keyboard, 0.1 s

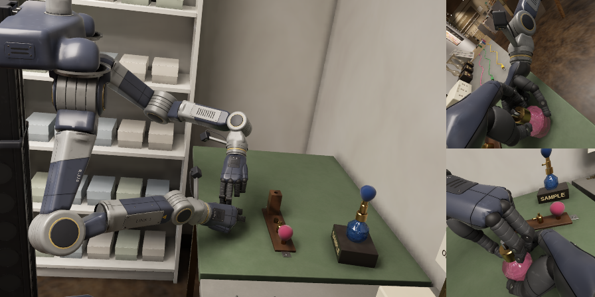R 82 666 1104, 9 57 82, 99 0 -11, 52, tips 16 14 124, 24 81 125, 6 81 125, -10 43 55, -22 42 50. L 83 626 1108, 6 99 -10, 12 9 99, 24, tips 17 -27 124, 24 -67 125, 6 -65 125, -10 -43 56, -22 -41 51. Base. Camera 697, 4 38 92, 99 -11 0

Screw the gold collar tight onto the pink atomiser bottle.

R> x15 L> q8 z4 thumb 0 2 0 index 0 -1 0 middle 0 -1 0
